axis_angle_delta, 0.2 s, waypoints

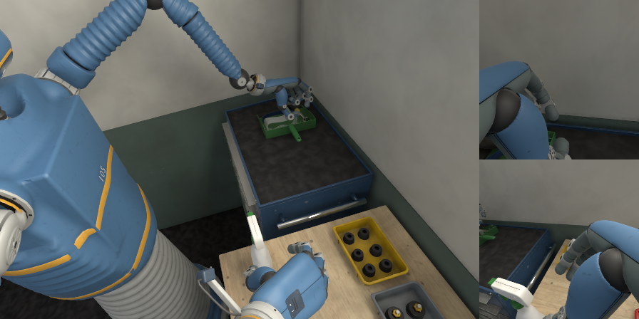R 551 -357 202, -9 63 -77, 99 12 -1, 84, tips 27 20 198, 37 130 200, 7 129 200, -22 131 194. L 888 278 138, 39 -37 -84, -88 -43 -22, 21, tips 30 -42 176, 31 -108 179, 11 -70 119, -18 -65 106. Camera 493 -647 849, 6 72 -69, 96 -23 -15

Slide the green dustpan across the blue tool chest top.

right position: -0.7 2.1 -5.7; rotation: -0.53 -0.28 0.80 3.5; gripper: 8.5; thumb: 0.0 0.1 0.0; index: 0.0 0.0 0.0; middle: 0.0 0.0 0.0; ring: 0.0 0.0 0.0
left position: -1.9 -10.2 -1.1; rotation: -0.27 -0.38 0.88 9.8; gripper: 2.1; thumb: 0.0 0.0 0.0; index: 0.0 0.0 0.0; middle: 0.0 0.0 0.0; ring: 0.0 0.0 0.0
